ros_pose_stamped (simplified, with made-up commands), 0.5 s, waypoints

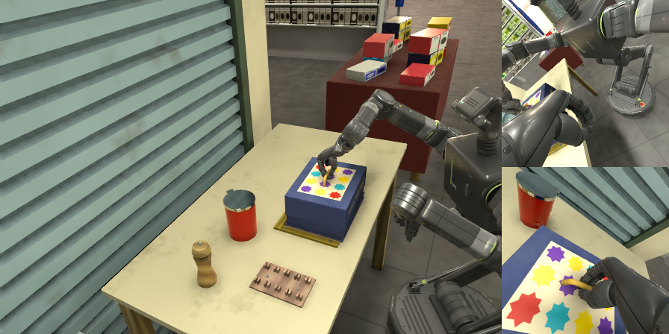R 571 -74 172, -6 6 -100, 79 -61 -9, 0, tips 16 43 124, 24 52 125, 6 50 125, -10 43 56, -22 42 51. L 402 298 192, 0 0 -100, 47 88 0, 10, tips 14 -35 124, 24 -60 125, 6 -59 125, -10 -40 66, -22 -39 60. Base. Camera 814 1123 970, 4 -85 -52, -100 1 -8
right_pose: {position: {x: 0.5713, y: -0.0737, z: 0.1719}, orientation: {x: -0.897, y: -0.440, z: 0.017, w: 0.039}}
right_gripper: {position: 0.0000}
right_thumb: {thumb_x: 0.0156, thumb_y: 0.0430, thumb_z: 0.1237}
right_index: {index_x: 0.0239, index_y: 0.0524, index_z: 0.1248}
right_middle: {middle_x: 0.0058, middle_y: 0.0495, middle_z: 0.1251}
right_ring: {ring_x: -0.0097, ring_y: 0.0426, ring_z: 0.0561}
right_little: {little_x: -0.0218, little_y: 0.0421, little_z: 0.0508}
left_pose: {position: {x: 0.4016, y: 0.2977, z: 0.1918}, orientation: {x: 0.242, y: 0.970, z: -0.002, w: 0.001}}
left_gripper: {position: 0.0095}
left_thumb: {thumb_x: 0.0144, thumb_y: -0.0347, thumb_z: 0.1244}
left_index: {index_x: 0.0239, index_y: -0.0595, index_z: 0.1255}
left_middle: {middle_x: 0.0060, middle_y: -0.0591, middle_z: 0.1249}
left_ring: {ring_x: -0.0100, ring_y: -0.0399, ring_z: 0.0658}
left_little: {little_x: -0.0215, little_y: -0.0390, little_z: 0.0596}
base: {forward: 0.0000, left: 0.0000, turn_left: 0.000}

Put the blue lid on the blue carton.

right_pose: {position: {x: 0.5719, y: -0.0736, z: 0.1652}, orientation: {x: -0.903, y: -0.428, z: 0.018, w: 0.039}}
right_thumb: {thumb_x: 0.0157, thumb_y: 0.0487, thumb_z: 0.1217}
right_index: {index_x: 0.0224, index_y: 0.0490, index_z: 0.1234}
right_middle: {middle_x: 0.0056, middle_y: 0.0458, middle_z: 0.1232}
right_ring: {ring_x: -0.0099, ring_y: 0.0427, ring_z: 0.0563}
right_little: {little_x: -0.0215, little_y: 0.0422, little_z: 0.0508}
left_pose: {position: {x: 0.4017, y: 0.2979, z: 0.1916}, orientation: {x: 0.242, y: 0.970, z: -0.001, w: 0.002}}
left_gripper: {position: 0.0098}
left_thumb: {thumb_x: 0.0145, thumb_y: -0.0345, thumb_z: 0.1244}
left_index: {index_x: 0.0239, index_y: -0.0596, index_z: 0.1254}
left_ring: {ring_x: -0.0100, ring_y: -0.0399, ring_z: 0.0659}
left_little: {little_x: -0.0214, little_y: -0.0390, little_z: 0.0596}
